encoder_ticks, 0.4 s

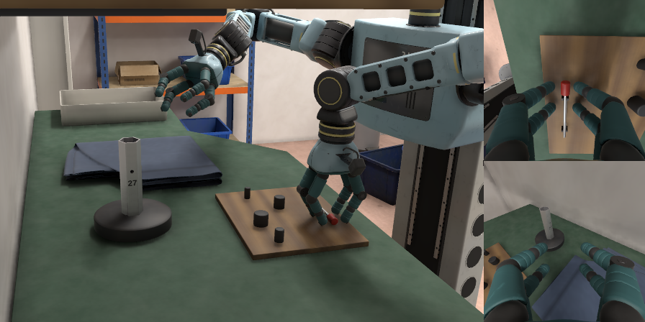R joints 125 78 -122 134 -130 37 -35, 527 -190 173, 81 37 -45, 41 -91 -1, 47, tips 19 -32 132, 19 31 131, -19 31 131, -19 -31 131. L joints 119 40 -120 121 -77 70 56, 389 127 28, 0 0 -100, 96 -28 0, 26, tips 19 21 131, 19 -21 131, -19 -21 131, -19 21 131. Torso joints 562. Camera 1014 790 436, -52 -79 -33, -84 54 3
3475,2938,662,3575,574,2471,1646,47,19,-32,132,19,31,131,-19,31,131,-19,-31,131,3398,2507,679,3427,1177,2845,2689,26,19,21,131,19,-21,131,-19,-21,131,-19,21,131,562

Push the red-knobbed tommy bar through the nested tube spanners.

3475,2938,662,3575,574,2471,1646,48,19,-33,132,19,32,131,-19,33,131,-19,-33,131,3397,2507,679,3427,1175,2844,2690,15,19,16,131,19,-16,131,-19,-16,131,-19,16,131,562
